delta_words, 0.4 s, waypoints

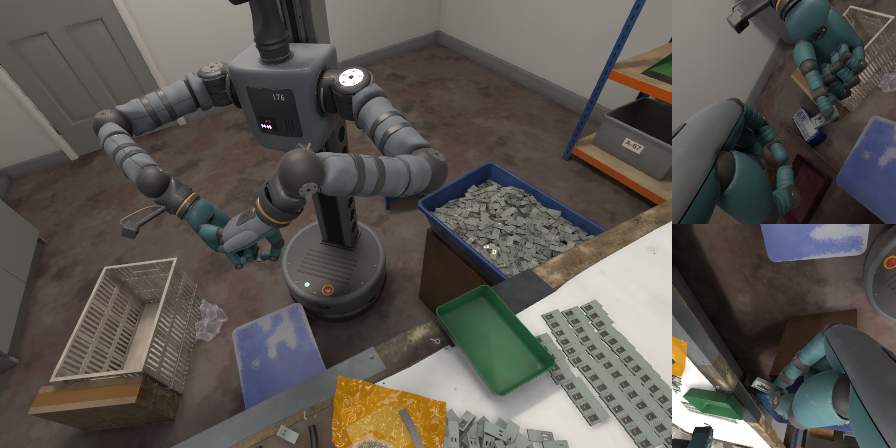R -242 504 406, 91 6 -42, -4 100 6, 0, tips 15 40 124, 16 54 126, 6 45 63, -10 43 56, -22 42 51. L -195 466 342, -7 99 -13, 99 5 -10, 0, tips 18 -35 106, 19 -54 107, 7 -45 64, -10 -42 57, -22 -41 52. Camera 626, -9 74 66, 99 12 0

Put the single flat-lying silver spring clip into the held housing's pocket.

R right 0 open 1t501512496i502488496m500500500r500499500l500500500 L left 39 down 7 away 24 tipaway 7 cw 9 tipright 4t500496498i500503498m500500500r500500500l500500500
